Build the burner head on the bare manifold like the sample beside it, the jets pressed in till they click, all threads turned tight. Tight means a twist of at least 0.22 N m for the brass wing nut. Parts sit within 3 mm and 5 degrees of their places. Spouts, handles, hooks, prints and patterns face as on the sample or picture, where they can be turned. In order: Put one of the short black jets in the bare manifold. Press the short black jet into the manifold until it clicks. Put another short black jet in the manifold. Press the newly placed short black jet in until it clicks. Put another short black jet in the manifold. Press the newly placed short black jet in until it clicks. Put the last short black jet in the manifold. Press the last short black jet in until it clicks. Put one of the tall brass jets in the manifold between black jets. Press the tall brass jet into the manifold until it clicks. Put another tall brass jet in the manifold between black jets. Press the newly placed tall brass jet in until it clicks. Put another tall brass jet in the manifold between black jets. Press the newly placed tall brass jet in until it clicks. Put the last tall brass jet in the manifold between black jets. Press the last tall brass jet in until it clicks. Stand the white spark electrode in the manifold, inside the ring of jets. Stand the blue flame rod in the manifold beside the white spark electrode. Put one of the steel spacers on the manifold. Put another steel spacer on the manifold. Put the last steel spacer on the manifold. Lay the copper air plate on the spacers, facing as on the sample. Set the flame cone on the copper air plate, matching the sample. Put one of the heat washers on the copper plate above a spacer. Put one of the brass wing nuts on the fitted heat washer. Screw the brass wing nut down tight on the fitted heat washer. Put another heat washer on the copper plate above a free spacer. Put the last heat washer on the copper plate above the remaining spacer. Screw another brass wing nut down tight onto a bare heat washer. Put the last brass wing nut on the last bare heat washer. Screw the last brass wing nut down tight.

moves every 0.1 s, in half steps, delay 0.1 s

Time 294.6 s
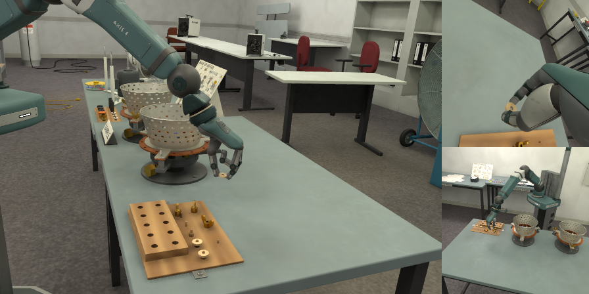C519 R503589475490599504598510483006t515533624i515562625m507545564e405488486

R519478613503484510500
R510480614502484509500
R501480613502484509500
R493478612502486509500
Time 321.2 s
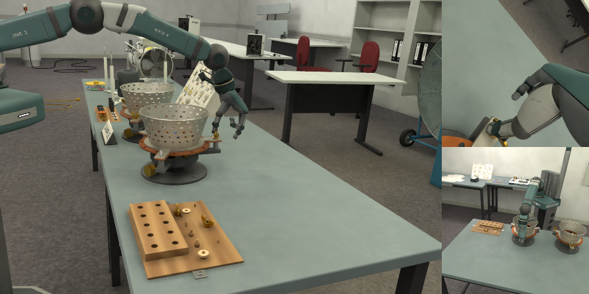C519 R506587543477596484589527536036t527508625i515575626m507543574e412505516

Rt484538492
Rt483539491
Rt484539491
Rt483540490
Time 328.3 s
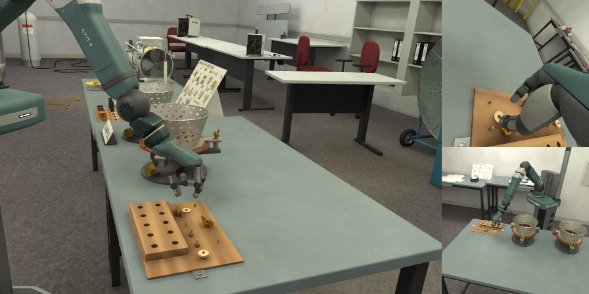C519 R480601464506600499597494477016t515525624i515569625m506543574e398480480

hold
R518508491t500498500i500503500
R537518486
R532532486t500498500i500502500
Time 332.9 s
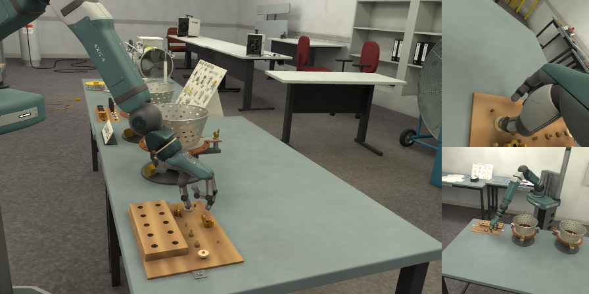C519 R488609463506600498597494478020t515522625i515571625m506543574e404488479

R498506501
R498506504
R498506507
R496506508500498500500
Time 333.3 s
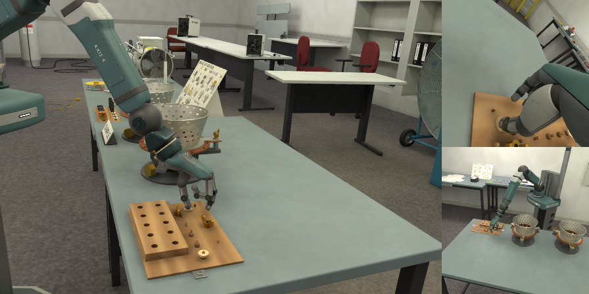C519 R488609464506600499597494478019t514523624i515571625m506543574e404488480

R496506511t502499500
R499506508
R500506507
Rt502498500
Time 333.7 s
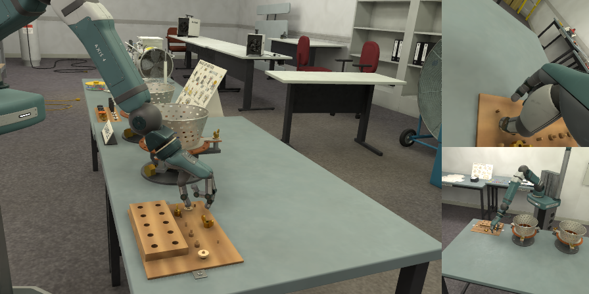C519 R488609466506600499598494479019t514523624i515571625m506543574e404488480

hold
hold
Rt502499501
R500498500t500503500i500496499
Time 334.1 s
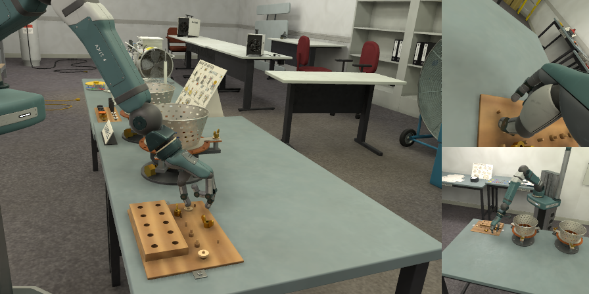C519 R488609466506600499598494479020t515522624i515571625m506543574e404488480

R500488500t501517497i502483496m500500498
R494474499t502531489i504470489m500500497
R485460496t503533487i505469487m500500497
R474464492500502500500t499486504i498515505m500500502
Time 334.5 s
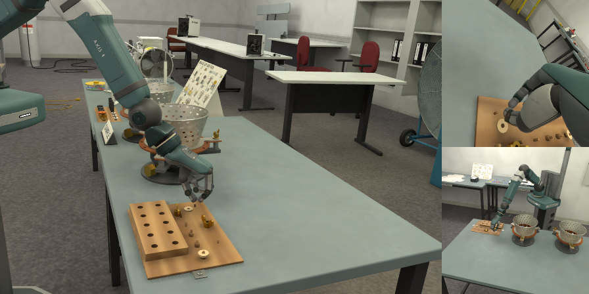C519 R486604466506600499597494479000t516542619i517551620m506543571e401484481

R463480490500504500500i498519506m500500502
R467494489m500500502
R484500495i499507501m500500501
hold
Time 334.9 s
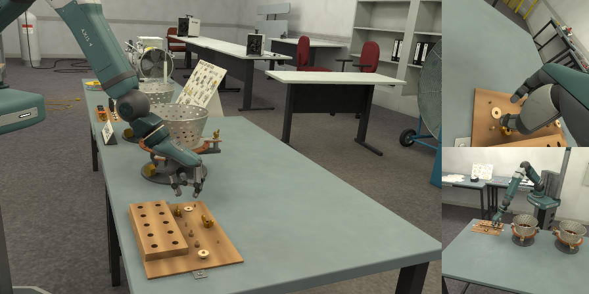C519 R480601464506600498597494477016t515525625i515569626m507543574e398480480

R500500500
hold
R509500498t500498500i500502500
R524500499
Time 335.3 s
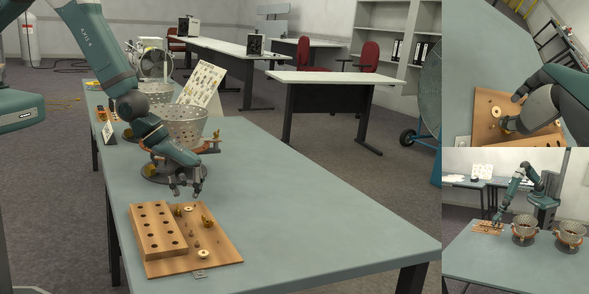C519 R481601464506600498597494477018t515524625i515570626m507543574e398480480

R533506498i500502500
R532518499500498500500
R524528499
R510534500
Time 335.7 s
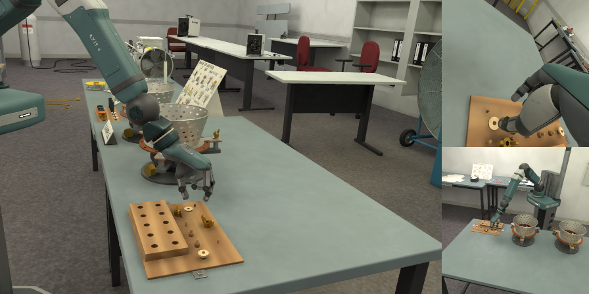C519 R487605464506600499597494478020t515522625i515572626m507543574e402485480

R502528499
hold
hold
hold
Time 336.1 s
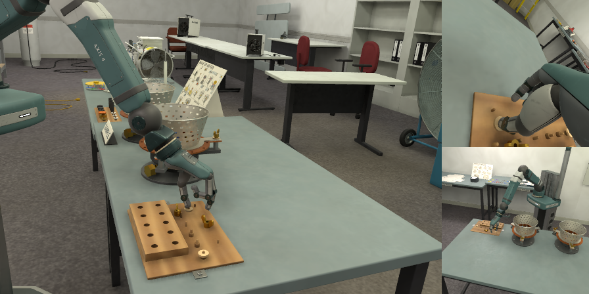C519 R488608464506600498597494478020t515522625i515572626m507543574e404488479

R500502500
R500506500
R500506500
R498506501
R498506504
R498506507
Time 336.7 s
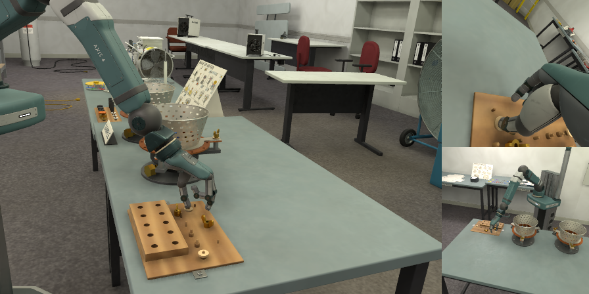C519 R488609464506600499597494478020t515523625i515572626m507543574e404488479

R500506510500498500500t501499500
R500506510
R499506506
hold
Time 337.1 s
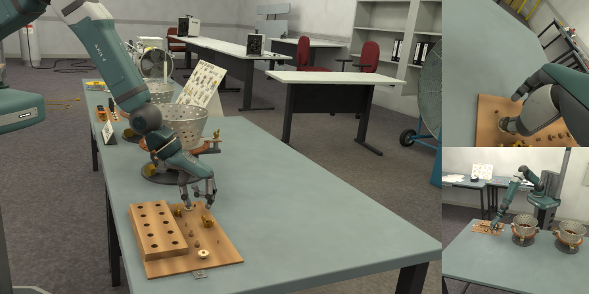C519 R488609466506600499598494479019t514523624i515572626m507543574e404488480

hold
Rt501498500
R498500501t501502500i500497500
R498490501t501507499i501492499m500500498
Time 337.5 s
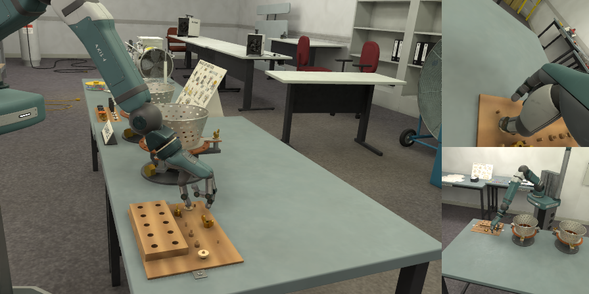C519 R488609466506600499598494479020t515523624i515572626m507543574e404488480

R496474498t501509498i501491498m500500497
R486462495t500499500i500501500m500500501
R477462492500502500500i499505501
R466478490500504500500
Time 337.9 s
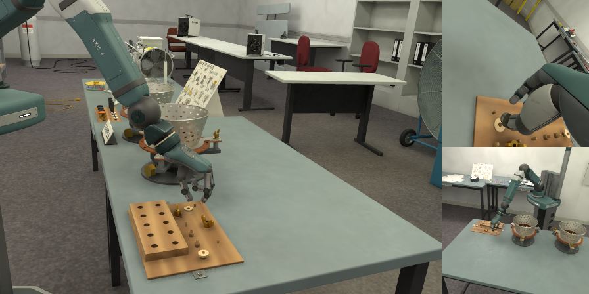C519 R486604466506600499597494478010t516529623i516565624m507543572e401484481

R466492490
R481500494
hold
hold
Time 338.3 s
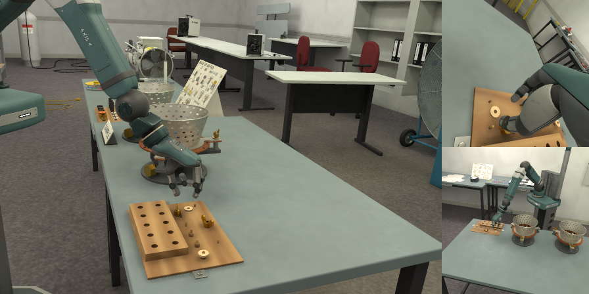C519 R480601464506600498597494477017t515524624i515570626m507543575e398480480

hold
R516500501t500498501i500502500
R531502502
R536512501500498500500t500499500
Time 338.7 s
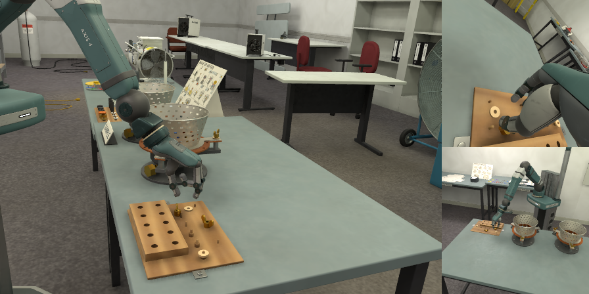C519 R483601464506600499597494477019t515523625i515571626m507543575e399481480

R528524501
R516532501
R506532501
R500520500
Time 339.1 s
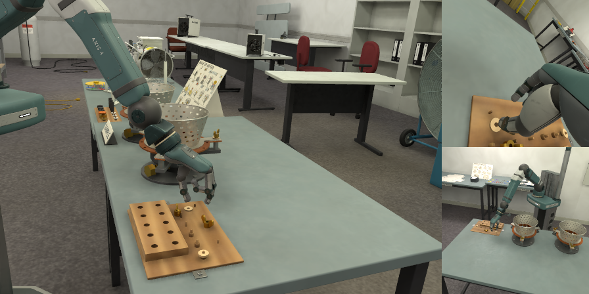C519 R487606464506600499597494478020t515523624i515572626m507543575e402486480

hold
hold
hold
R500502500
R500506500
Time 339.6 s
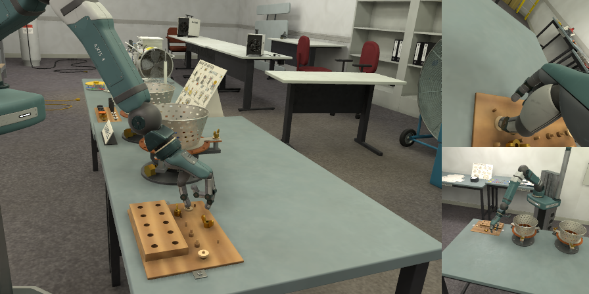C519 R488609464506600499597494478020t515523624i515572626m507543575e404488480

hold
R500506500t500499500
R500506503
R498506507500498500500
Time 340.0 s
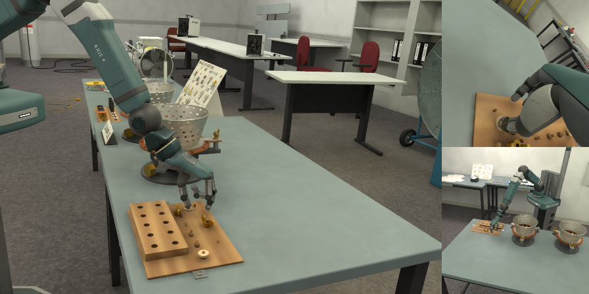C519 R488609465506600499597494478019t515523624i515572626m507543575e404488480

R499504508
R500504507t501498501
hold
hold
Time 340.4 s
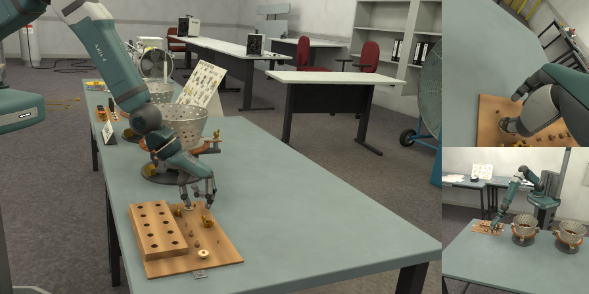C519 R488609466506600499597494479020t514523624i515572626m507543575e404488480

Rt502498501
hold
hold
R498498501t502485500i500511500
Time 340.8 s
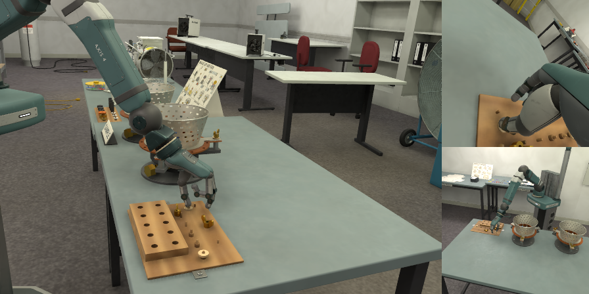C519 R488609466506600499597494479020t515523625i515572626m507543575e404488480

R498490501t502481500i500513500
R500480500t500486499
R500476500t499497499
R500482500t499502500
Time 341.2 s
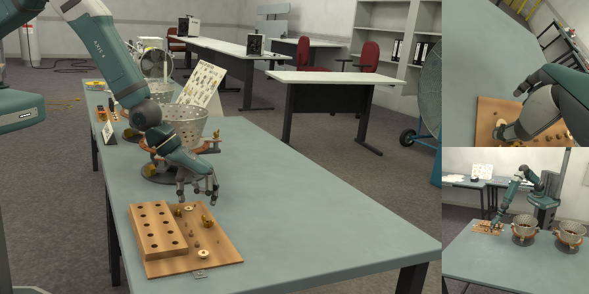C519 R488606466506600499597494479042t516506624i515584626m507543575e402485481

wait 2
Rt500501500
hold
Rt500498500i500503500
Rt500491500i500510500
Rt500484500i500517499
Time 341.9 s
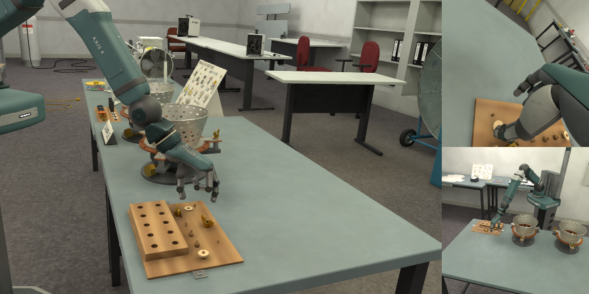C519 R488605466506600499597494479042t515508625i515586626m507543575e402485481

Rt500482498i500517498
hold
hold
hold
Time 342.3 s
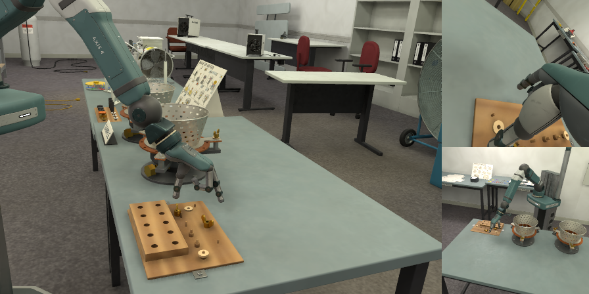C519 R488605466506600499597494479070t515489623i515605624m507543575e402485481

Rt500499500
hold
hold
R499500498t500516501i500489501
R497500500501502502500i500489502
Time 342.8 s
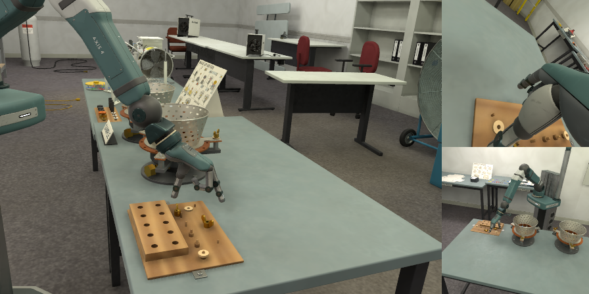C519 R488605466506600499597494479071t515488623i515605624m507543575e402485481

R497500500503502500500t500513499i500487500
R496500498503504500500t500509493i500488491
R494502499503504500500t500511485i500488487
R494502499503504500500t501510484i501489484
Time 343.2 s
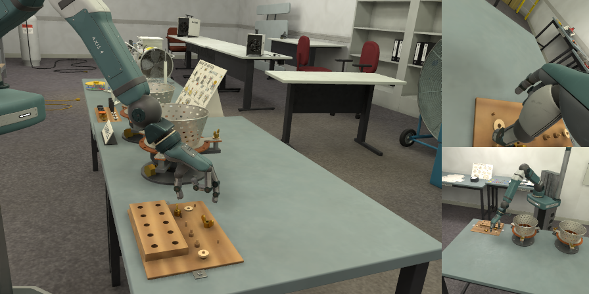C519 R487605466505600500597495476041t515508620i515585620m507543575e402485481

R493500498503506500500t501510489i501490490
R490500497506506501500t501510495i501490495
R492500499506506501500t500508498m500500498
R492502499506506501500t500503500m499500500
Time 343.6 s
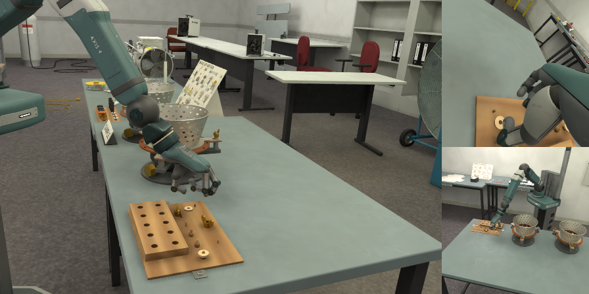C519 R485605466505600503596496472021t517521607i517572608m507543575e401484480

R492502499506506501500i500499500
R493500498506506501500m500500501
R493500498503504500500t500500499i500498499
R494500499503504500500t501511496i502488496m500500498
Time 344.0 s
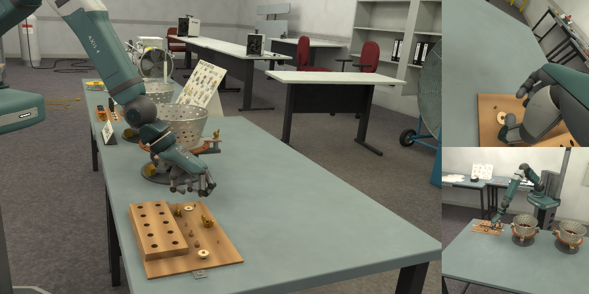C519 R484605465505600506595498468019t516523607i517570607m506543574e401483480

R494500499503504500500t500501500i500500501m500501500
R494500499503504500500
Ri499506502m500500501
R497502500
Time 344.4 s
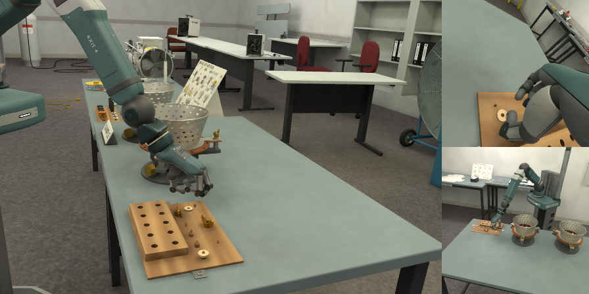C519 R483605465505600508594498465016t517525606i517568608m506544574e400483480

R497510500500502500500
R500516500i500501500
R500522500500500500500
R500526500
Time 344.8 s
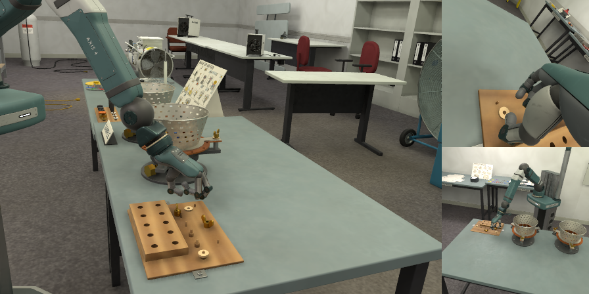C519 R482608465505599509593498465018t516524607i517570608m506543574e402485479

R500524500
R500516500
R500512500
R500510500
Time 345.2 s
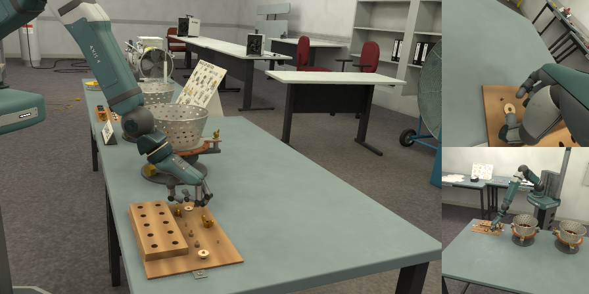C519 R482612465505600509594499465018t516524607i517570608m506543574e403487479

R500508500
R500508500
hold
hold
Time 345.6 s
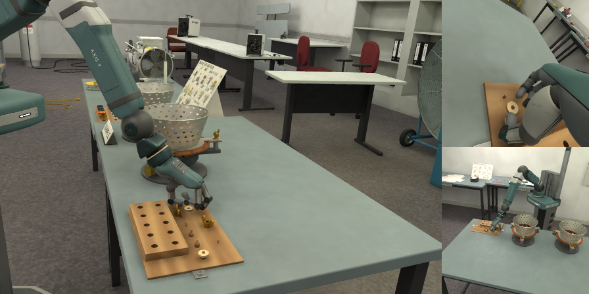C519 R482614465505600509594498465018t517524607i517570608m506543574e404489479

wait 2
R500502500
hold
R500502500
Rt501499500
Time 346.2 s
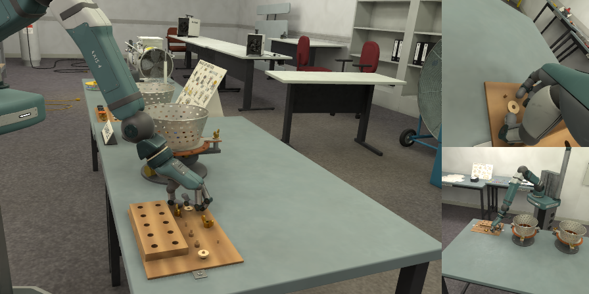C519 R482614465505600509594498465018t517524607i517570608m506543574e404489479

Rt501499499
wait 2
Rt499500501
Rt500504501i501495500
hold
Rt500504500i500495500
Rt500503500i500495500
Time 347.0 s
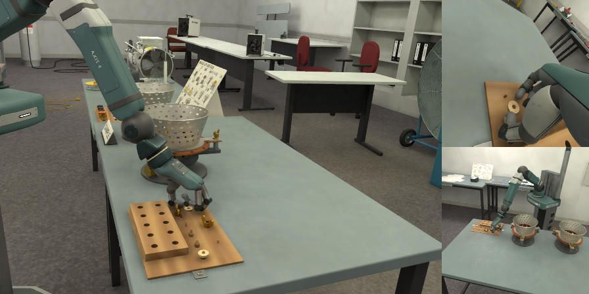C519 R482614465505600509594498465013t518526607i518566608m506543574e405489479

Ri500495500
Rt500502500i501495500
Rt500503500i501495500
Rt500504500i501495500
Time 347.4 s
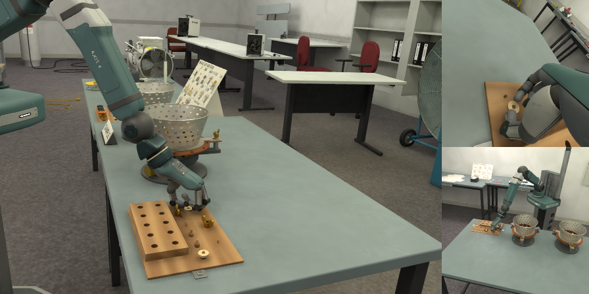C519 R482614465505600509594498465008t518529607i518561608m506543574e405489479

Rt500500499i500499499
R500502500t500502498i500497498m500500498
Rt500503497i500497497m500500497
R500502500t500504498i501496498m500500497
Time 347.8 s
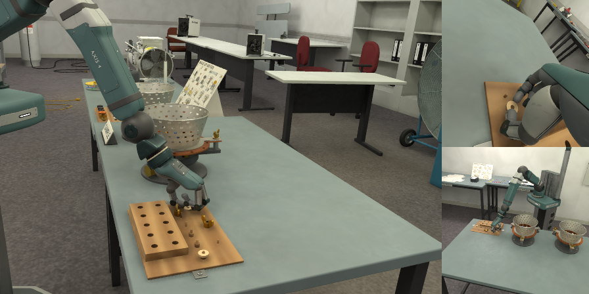C519 R482614465505600509594498465007t518530607i518560608m506543573e405489479

Ri501495498m500500497
Rm500500497
Rm500500497
hold
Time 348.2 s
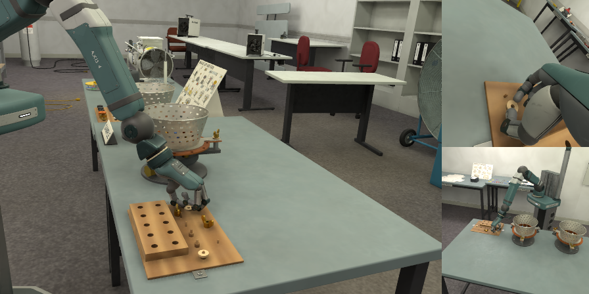C519 R482614465505600509594498465006t518531607i518560608m506543569e405489479

R500504500m500500497
hold
R500502500
Rm500501498
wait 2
R500494500
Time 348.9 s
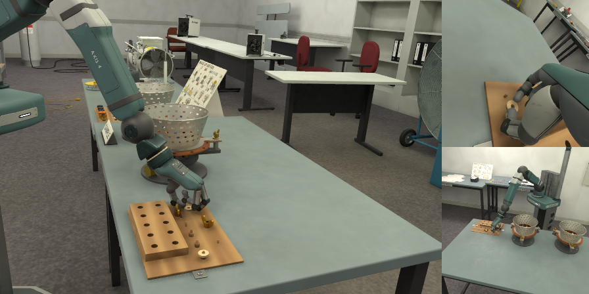C519 R482614465505600508594498465007t518531607i518561609m506544564e405489479

R500486500
R500482500
R500478500
R501462502
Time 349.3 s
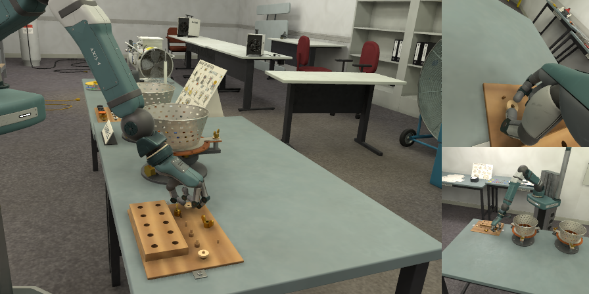C519 R482612465505600509594498465007t518531607i518561609m506544564e403487479

R500442503
R496418508
R491400514500498500500
R486392525499494498500
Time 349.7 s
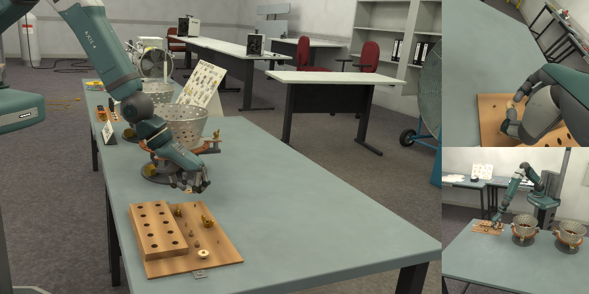C519 R482598467505599509594498465007t518531607i518561609m506544564e395476482

R482394533499492498500
R476402545496490498500
R470410557496486498500
R462422570498484497500
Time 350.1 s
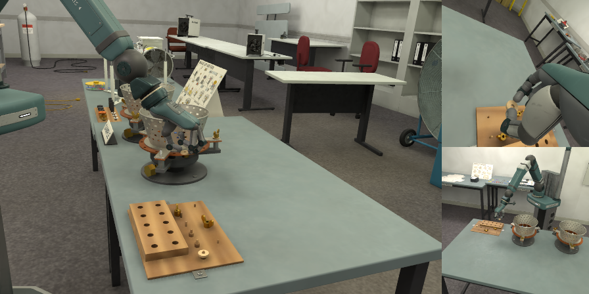C519 R477576474507600507596496472007t518531607i518561609m506544564e380463488

R458434581496480495500
R454450589496478495500
R451462596496476495500
R448474601495474494500
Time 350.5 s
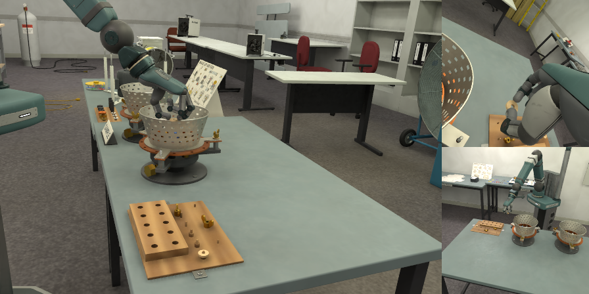C519 R469563489509599505598492484007t518531607i518561609m506544564e368457493

R447484604495472494500
R445490605495470494500
R447492606497470492500
R445496608497470492500
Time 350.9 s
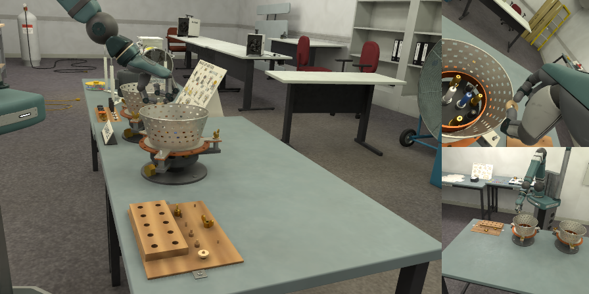C519 R457559512514599503599486507007t518531607i518561609m506544564e354452498

R445502608497468492500
R447510606498468491500
R449520607498468491500
R456540599500470493500
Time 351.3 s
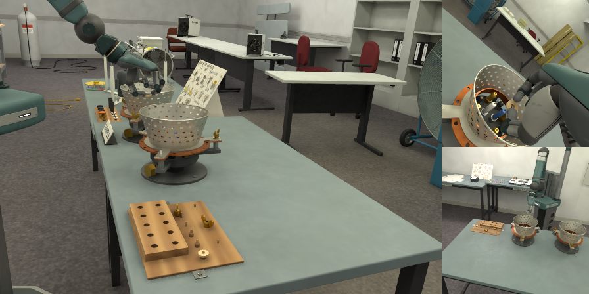C519 R445560533520598505593480530007t518531607i518561609m506544564e350451501

R465560588500474493500
R483582562500482493500
R498596534499490496500
R508584511t499502499i501493497
